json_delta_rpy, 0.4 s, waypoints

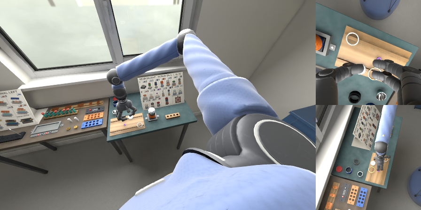R 677 -144 87, 0 2 -100, 3 100 2, 19, tips 0 -22 159, 15 19 160, -15 19 160. Head -35 46. Camera 123 -51 760, 57 -39 -72, -57 -82 0

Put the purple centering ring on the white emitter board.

{"arm": {"position": {"x": 11.6, "y": 45.2, "z": -50.8}, "rotation": {"roll": 0.2, "pitch": -0.3, "yaw": 2.0}, "grip": 0.10, "thumb": {"thumb_x": 0.0, "thumb_y": 2.2, "thumb_z": 0.3}, "index": {"index_x": 0.0, "index_y": 0.3, "index_z": 0.1}, "middle": {"middle_x": 0.0, "middle_y": -0.2, "middle_z": 0.1}}, "head": {"pan": 0.1, "tilt": 0.0}}
